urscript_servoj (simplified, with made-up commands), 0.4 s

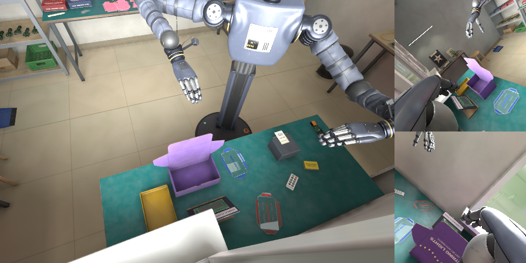R joints 39 97 -42 135 91 -28 2, 430 -250 1167, 26 22 -94, 72 60 34, 96, tips 15 -12 123, 21 106 124, 4 106 125, -13 107 122, -28 104 102. L joints 50 48 -16 78 107 -97 -59, 544 306 1175, 6 -34 -94, -16 93 -34, 96, tips 15 12 123, 21 -106 124, 4 -106 125, -13 -107 122, -28 -104 102. Torso joints 812. Base. Camera 1010 -158 1784, -54 -5 -84, -18 98 6
right: servoj([0.6837, 1.6844, -0.7245, 2.3573, 1.5846, -0.4850, 0.0271])
right: rq_move(0)
right: set_thumb([0.015, -0.012, 0.123])
right: set_index([0.021, 0.106, 0.124])
right: set_middle([0.004, 0.106, 0.125])
right: set_ring([-0.013, 0.107, 0.122])
right: set_little([-0.028, 0.104, 0.102])
left: servoj([0.8642, 0.8321, -0.2808, 1.3643, 1.8589, -1.6929, -1.0322])
left: rq_move(0)
left: set_thumb([0.015, 0.012, 0.123])
left: set_index([0.021, -0.106, 0.124])
left: set_middle([0.004, -0.106, 0.125])
left: set_ring([-0.013, -0.107, 0.122])
left: set_little([-0.028, -0.104, 0.102])
set_torso([0.812])
set_base([0.000, 0.000, 0.0000])

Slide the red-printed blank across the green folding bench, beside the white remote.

right: servoj([0.6917, 1.6841, -0.7135, 2.3575, 1.5962, -0.4993, 0.0272])
left: servoj([0.8773, 0.8325, -0.2837, 1.3623, 1.8611, -1.6985, -1.0237])
set_torso([0.768])
set_base([0.000, 0.000, 0.0001])
